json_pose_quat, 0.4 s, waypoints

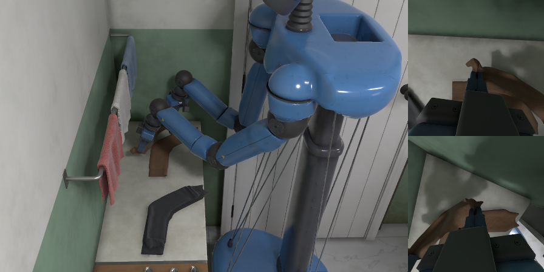R 427 -420 873, 25 -16 -95, -82 -56 -12, 4. L 547 -193 875, 37 -6 -93, -15 -99 0, 3. Base. Camera 364 1187 2014, -4 -79 -62, -100 4 2
{"right": {"position": [0.427, -0.420, 0.873], "rotation": [0.011, 0.871, -0.468, 0.151], "gripper": 0.004}, "left": {"position": [0.547, -0.193, 0.875], "rotation": [0.016, 0.979, -0.074, 0.192], "gripper": 0.003}, "base": [0.000, 0.000, 0.000]}

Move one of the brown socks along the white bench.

{"right": {"position": [0.377, -0.404, 0.842], "rotation": [0.019, 0.878, -0.466, 0.105], "gripper": 0.001}, "left": {"position": [0.498, -0.177, 0.844], "rotation": [0.004, 0.987, -0.036, 0.155], "gripper": 0.001}}
